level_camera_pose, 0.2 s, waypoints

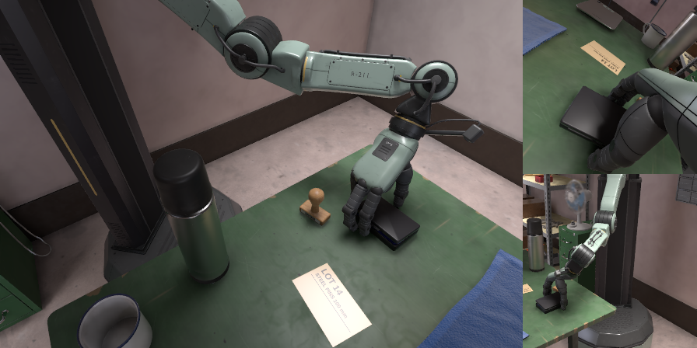R 213 529 427, 8 99 -9, -84 1 -55, 95, tips 19 1 149, 31 112 150, 8 119 149, -14 48 77. Camera 550, -4 69 72, 100 6 0
R553632357508599491416501445095t500500500i500500500m500500500r500500500

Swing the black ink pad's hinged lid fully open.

R553631357509599491417503445102t500496500i500503500m500505500r500500501
